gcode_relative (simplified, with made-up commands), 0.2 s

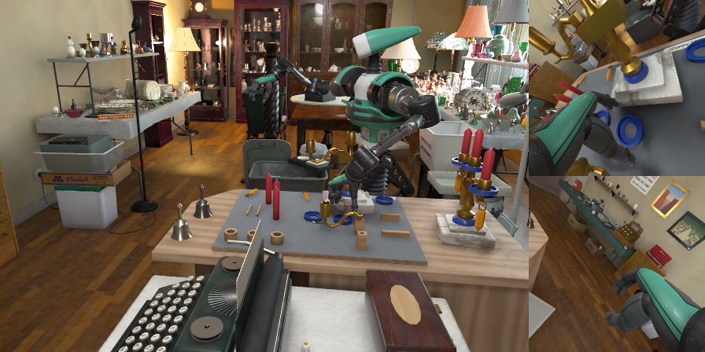R 500 -232 321, 26 5 -96, 95 17 26, 40, tips 15 19 124, 24 74 125, 6 74 126, -10 40 65, -21 39 60. L 342 567 72, 0 0 -100, -30 96 0, 95, tips 15 9 124, 24 -99 125, 6 -102 125, -10 -41 65, -22 -39 59. Base. Camera 836 1779 609, -17 -93 -32, -98 18 0

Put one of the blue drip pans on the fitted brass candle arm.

T1 G91 G1 X0.0 Y0.0 Z0.0 A0.0 B0.0 C0.0 S40.3
T2 G91 G1 X-0.4 Y0.1 Z-10.3 A0.0 B0.0 C0.0 S86.0
T2 M100 (thumb) 0.0 -2.1 0.2
